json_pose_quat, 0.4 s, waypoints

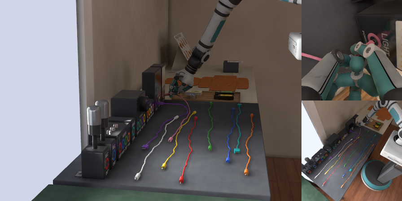R 686 -304 37, 52 -3 -85, 22 -96 16, 17, tips 0 16 122, 9 -3 147, 8 11 147, 16 -12 101, 22 8 78. Base. Camera 359 1984 519, 19 -96 -21, -98 -19 0
{"arm": {"position": [0.686, -0.304, 0.037], "rotation": [0.050, 0.954, 0.127, 0.268], "gripper": 0.017, "thumb": [0.000, 0.016, 0.122], "index": [0.009, -0.003, 0.147], "middle": [0.008, 0.011, 0.147], "ring": [0.016, -0.012, 0.101], "little": [0.022, 0.008, 0.078]}, "base": [0.000, 0.000, 0.000]}

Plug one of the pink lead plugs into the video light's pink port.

{"arm": {"position": [0.689, -0.304, 0.037], "rotation": [0.044, 0.963, 0.132, 0.232], "gripper": 0.026, "thumb": [0.000, 0.028, 0.100], "index": [0.002, 0.002, 0.144], "middle": [0.014, 0.001, 0.145], "ring": [0.012, -0.017, 0.093], "little": [0.020, 0.006, 0.094]}}
